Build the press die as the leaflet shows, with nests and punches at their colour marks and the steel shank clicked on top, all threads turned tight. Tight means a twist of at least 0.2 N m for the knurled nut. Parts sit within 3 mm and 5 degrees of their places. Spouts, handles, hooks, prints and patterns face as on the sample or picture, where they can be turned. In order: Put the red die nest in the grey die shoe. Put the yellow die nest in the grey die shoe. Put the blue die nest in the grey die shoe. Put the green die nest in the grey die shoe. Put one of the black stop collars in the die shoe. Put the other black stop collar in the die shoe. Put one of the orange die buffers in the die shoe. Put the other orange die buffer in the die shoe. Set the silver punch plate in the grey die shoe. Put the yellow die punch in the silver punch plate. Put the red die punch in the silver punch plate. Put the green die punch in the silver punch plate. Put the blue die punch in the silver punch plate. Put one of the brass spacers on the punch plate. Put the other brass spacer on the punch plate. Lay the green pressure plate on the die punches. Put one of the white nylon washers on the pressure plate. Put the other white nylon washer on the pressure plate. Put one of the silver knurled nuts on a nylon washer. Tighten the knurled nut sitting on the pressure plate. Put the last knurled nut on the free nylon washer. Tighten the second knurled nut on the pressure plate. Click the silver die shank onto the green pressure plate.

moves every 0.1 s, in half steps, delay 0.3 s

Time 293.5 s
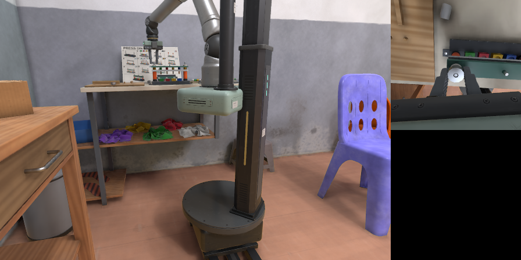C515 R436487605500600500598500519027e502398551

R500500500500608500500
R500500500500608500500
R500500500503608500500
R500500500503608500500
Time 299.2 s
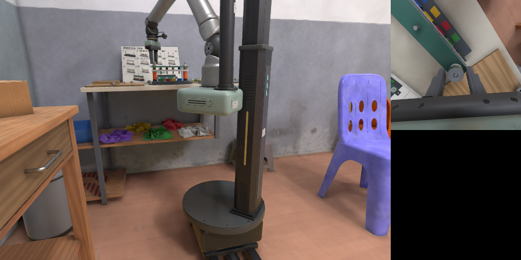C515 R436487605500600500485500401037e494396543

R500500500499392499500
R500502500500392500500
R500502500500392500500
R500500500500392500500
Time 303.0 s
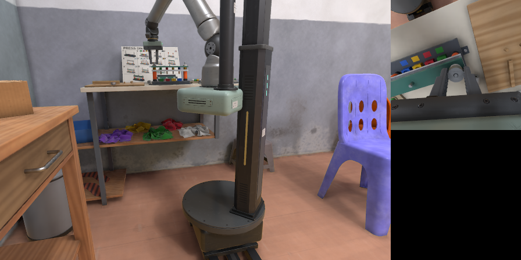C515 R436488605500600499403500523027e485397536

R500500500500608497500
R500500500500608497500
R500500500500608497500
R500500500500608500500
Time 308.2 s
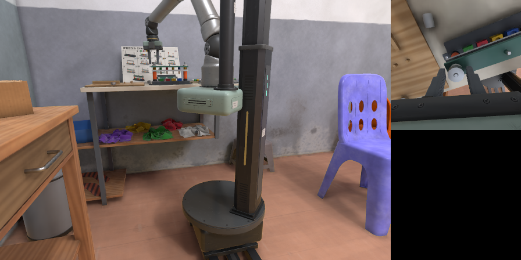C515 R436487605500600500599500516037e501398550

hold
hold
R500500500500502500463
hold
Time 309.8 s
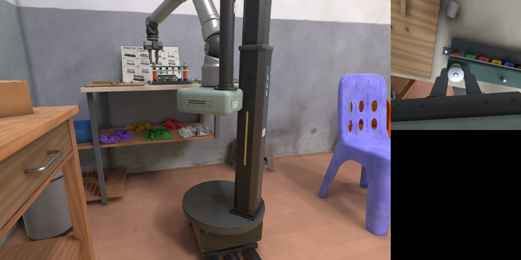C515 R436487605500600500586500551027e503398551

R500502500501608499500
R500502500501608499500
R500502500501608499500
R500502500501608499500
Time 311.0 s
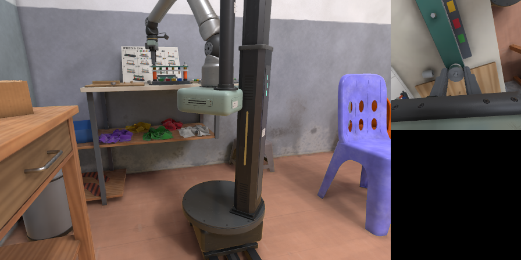C515 R436488605500600500477500403027e492396541

R501502499501608499500
R501502499501608499500
R501502499501608499500
R501502499501608499500
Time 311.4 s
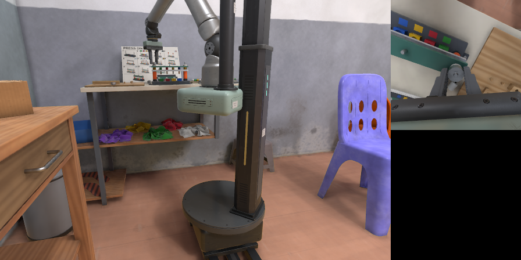C515 R436488605500600500412500452027e488397538

R500502497501608499500
R500502497501608499500
R499502499499606499500
R499502499500608500500
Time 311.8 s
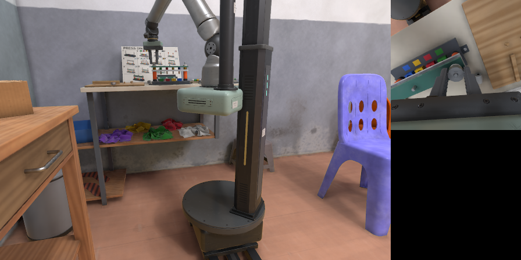C515 R436488605500600500406500533027e484397535

R499502499500608500500
R499502499500608500500
R499502499500608500500
R499502499500608500500
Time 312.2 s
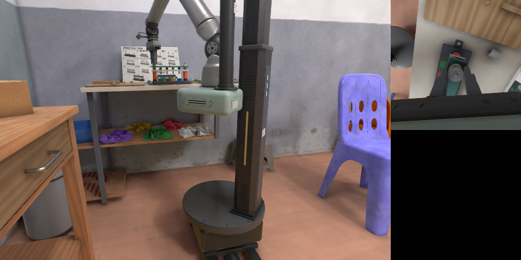C515 R436488605500600500461500592027e480398532

R499502499500608500500
R500502500500608500500
R500502500500600500500
R500502500500562500500
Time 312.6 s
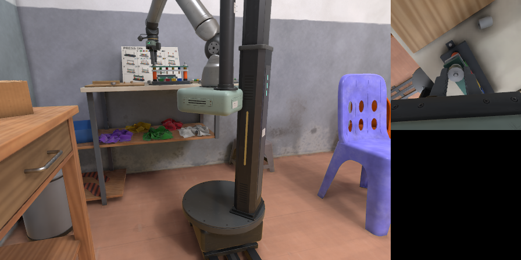C515 R436488605500600500542500591027e475400528

R500500500500522500500
hold
hold
R500500500500500500510
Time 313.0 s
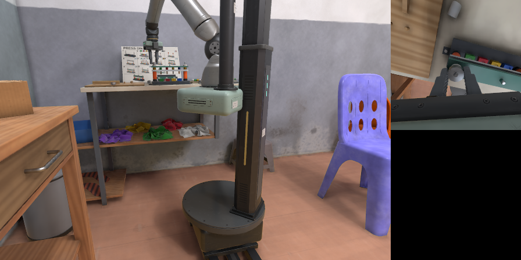C515 R436488605500600500585500552027e472401526

hold
hold
hold
R500500500500492500500
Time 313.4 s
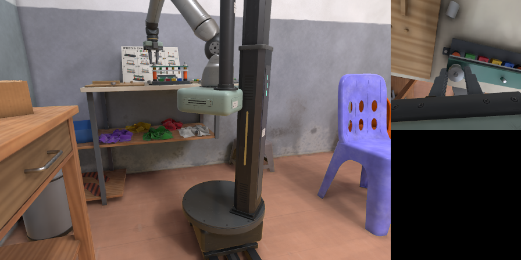C515 R436488605500600500585500552037e472401526

R500502500500454500500
R500500500500414500500
R500500500500396500500
R500500500500392500500
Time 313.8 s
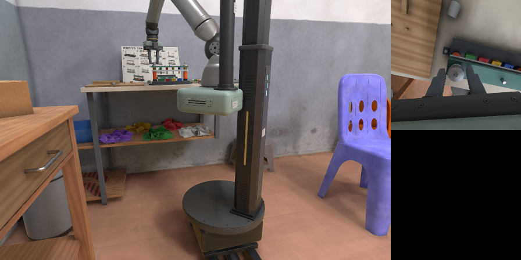C515 R436488604500600500576500565037e473401527

R500500500500392500500
R500500500499392499500
R500500500499392499500
R500500500499392501500
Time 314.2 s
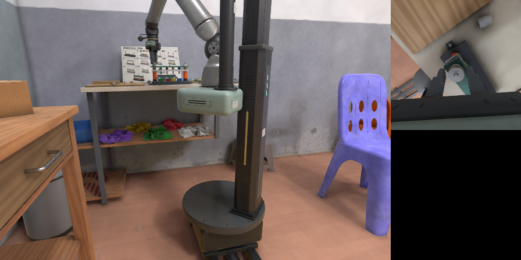C515 R436488605500600500505500600037e478399530

R500500500499392501500
R500500500500392500500
R500500500500392500500
R500500500499392499500
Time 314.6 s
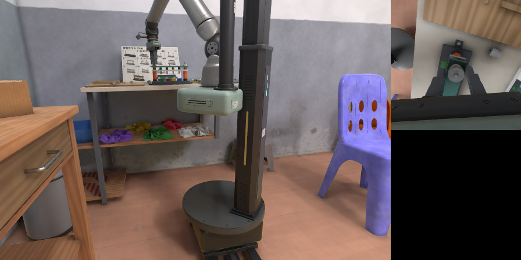C515 R436488605500600499429501570037e482398534

R500500500499392499500
R500500500500392500500
R500500500500392500500
R500500500499392499500
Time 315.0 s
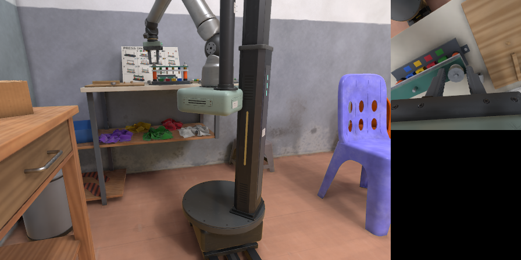C515 R436488604501600500400501494037e486397537

R500500500499392499500
R500500500499394501500
R500500500499392501500
R500500500500400500500
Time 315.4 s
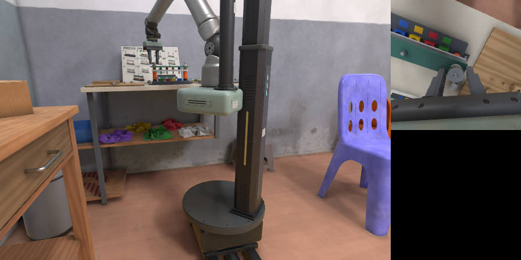C515 R436488605501600500438501422037e490396540

R500500500500438500500
hold
hold
R500502500500500500463
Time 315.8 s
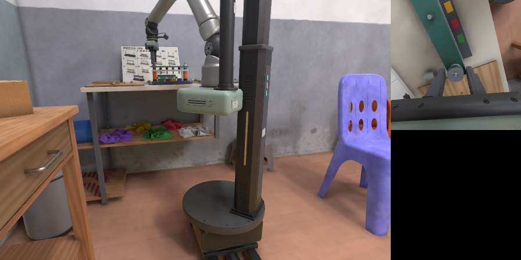C515 R436488605500600500501500400037e493396542

hold
hold
hold
hold
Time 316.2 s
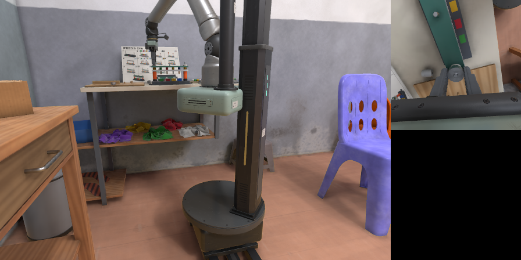C515 R436488605500600501502501400027e493396542

hold
R500500500500546500500
R500500500500592500500
R500500500500608500500
R500500500500608500500
R500500500500608500500
R500500500500610500500
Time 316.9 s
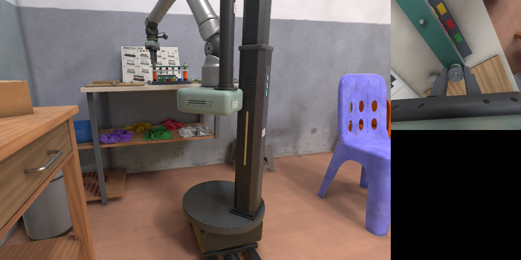C515 R436488605500600500459501409027e491396540

R500500500500610500500
R500500500500610500500
R500500500501610499500
R500500500501610499500
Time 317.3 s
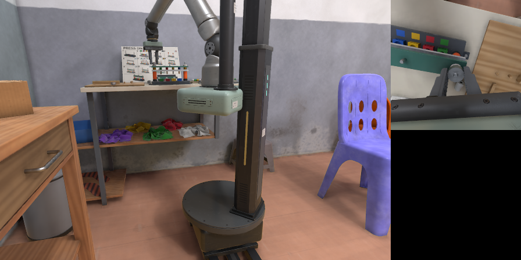C515 R436488605501600500405500468027e487397538

R500500500500614500500
R500500500500614500500
R500500500501610499500
R500500500501604499500
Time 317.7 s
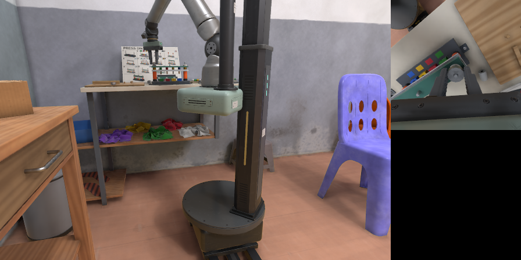C515 R436488605500600499412501547029e483398535

R500500500500566500500
R500500500500524500500
hold
hold
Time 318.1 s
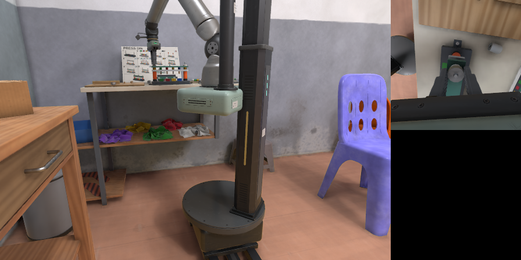C515 R436488604500600499469501595028e479398532

R501500499500504500510
hold
R500500500
hold
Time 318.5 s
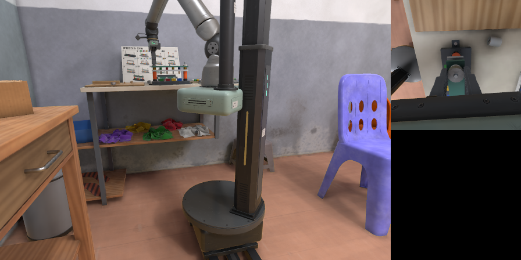C515 R436488605500600499472501596029e479398532

R500498500
R500490500
R499478499
R491458494500494500500
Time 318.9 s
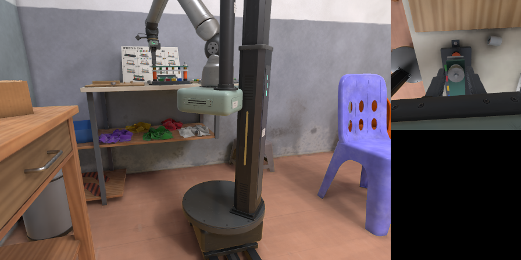C515 R436488604500600499474501596037e479398532

R480448486500486500500
R452468467500480500500
R424498449500474500506
R413522440500470500500
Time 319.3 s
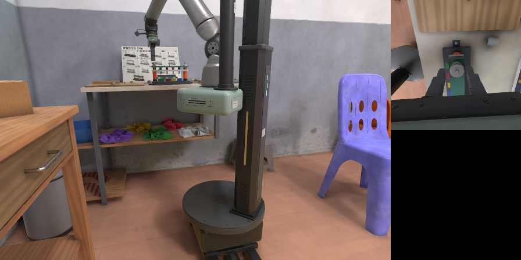C515 R434480603500600499469501595037e481397530

R417536442500470500500
R419544443500470500500
R419546443500470500500
R422548443500470500500
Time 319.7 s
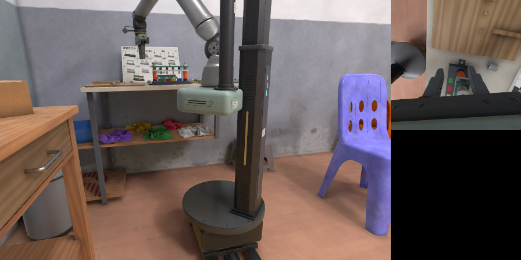C515 R416483591500600499449501586043e475400527

R420550444500470503500
R422552446500472503500
R427554449500472500500
R439554457500474500500
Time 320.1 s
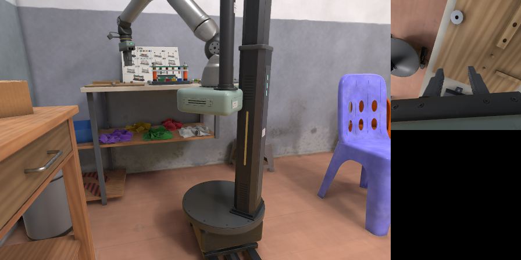C515 R398494578500600500430500572043e465406525

R454550469500480500500
R473538482500486500500
R489526492499492501500
R497512497500496503500
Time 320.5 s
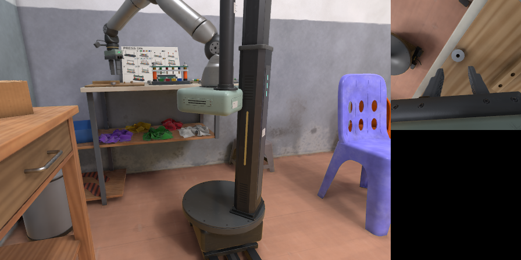C515 R384505568501600500418501557043e456415524

hold
hold
hold
R500506500
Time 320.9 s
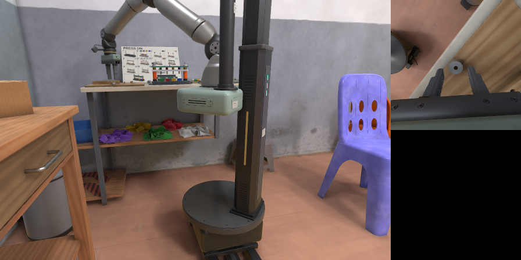C515 R383509567500600500416500554043e455416524

R500514500
R500522500
R500528500
R500526500
R499516501
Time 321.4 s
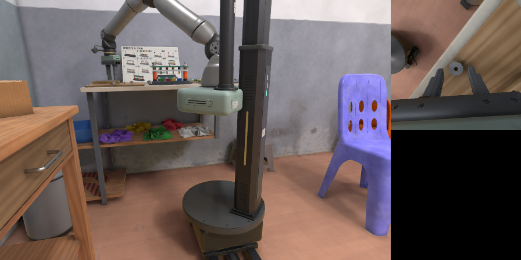C515 R383511567500600500416500554043e454417524

R499506501
R500502500
R500500500500500500460
R500500500500500500460
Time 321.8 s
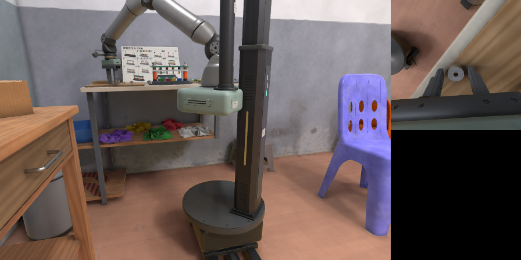C515 R383516567500600500416500554043e453419525

R500500500500500500472
hold
hold
hold
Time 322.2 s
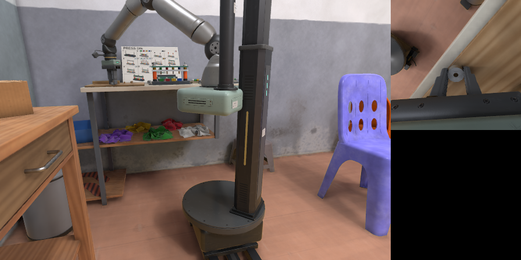C515 R383516567500600500416500554027e453419525

R500490500
R501476501500498500500
R507456504500490500500
R517438508500484500500
R540430519499478499500
R563430530499474499500
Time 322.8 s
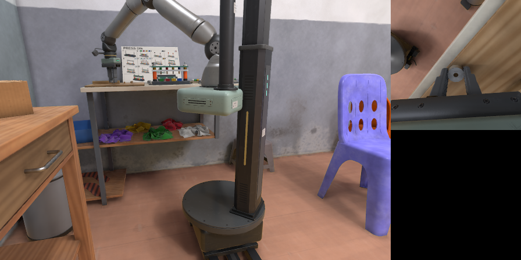C515 R383510568500600500414500551027e455416525

R578442537500472500500
R585454541501472499500
R590464543500472497500
R591472544499472499500
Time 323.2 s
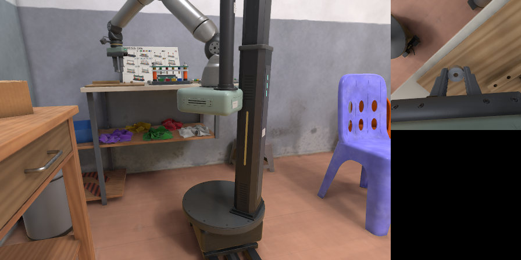C515 R396496574500600500406500533027e466406526

R594476547500472500500
R595478546500472500500
R595476546499472499500
R594476547500472497500
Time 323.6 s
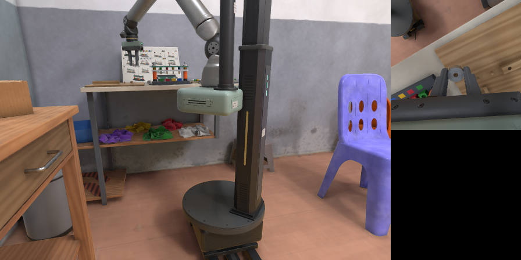C515 R416489584500600500401500512027e480397528

R592478546501472499500
R594478544500472500500
R595478546499472499500
R595478546499472499500
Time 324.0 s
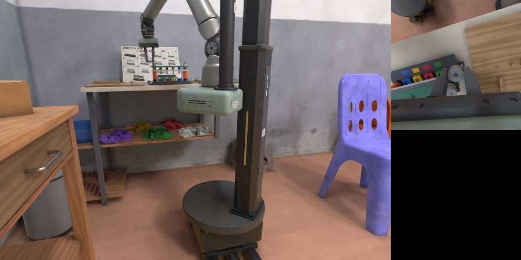C515 R438484594500600500401500490027e491392529

R594476547500472500500
R594478547500472500500
R592484546501472499500
R591490544501472499500
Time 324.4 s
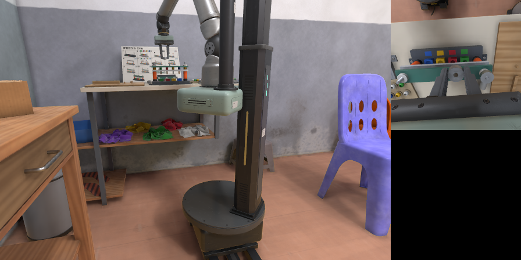C515 R459479604500600500405500469027e501389531

R580502539499476499500
R563512530499482499500
R534520517500488500500
R514520505500486500500
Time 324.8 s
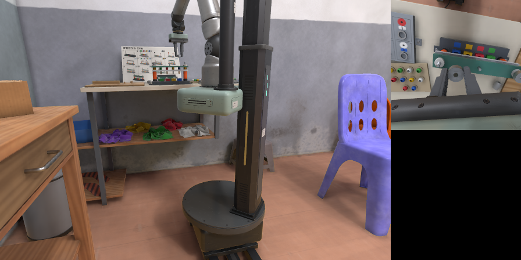C515 R479477614501600500414500450027e507388533

R501512501501454499500
R500504500500416500500
R499498499500400500500
R499498501500398500500
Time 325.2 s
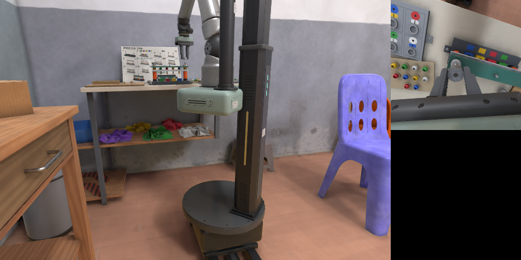C515 R484481616501600500426501433027e508389536

R500500500500398500500
R500500500499398501500
R500500500500398500500
R499500501500398500500
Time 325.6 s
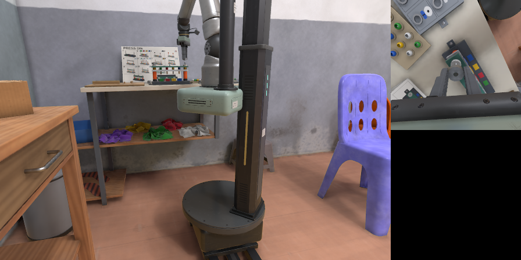C515 R484481616501600501495501400027e510389536

R500500500500398500500
R500500500500396500500
R499500499500398500500
R500500500499398499500
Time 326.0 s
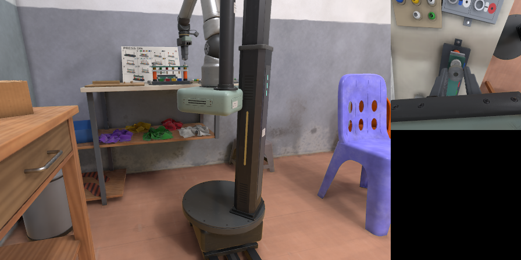C515 R484481616500600501567500426027e513389537

R500500500499396499500
R500500500499404501500
R500498500499442501500
R500498500500480500500
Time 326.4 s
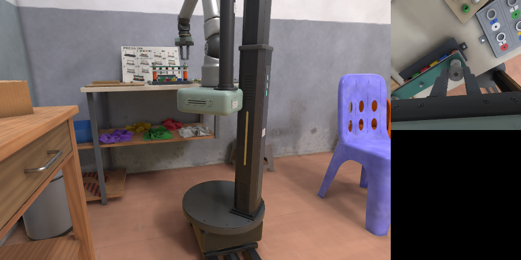C515 R484481616500600500600500497027e515389538

hold
hold
R500506500
R500514500
